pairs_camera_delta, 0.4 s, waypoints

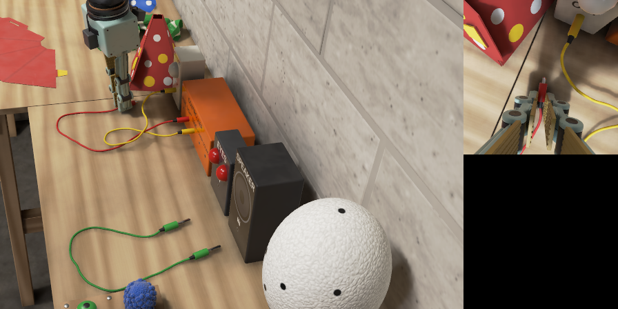R -261 -131 1558, 1 74 67, 54 56 -62, 10. Camera 912, 9 -78 -62

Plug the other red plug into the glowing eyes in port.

position x=+20 y=-34 z=-65 rotation rx=-0.3 ry=+0.0 rz=+0.2 grip=-10
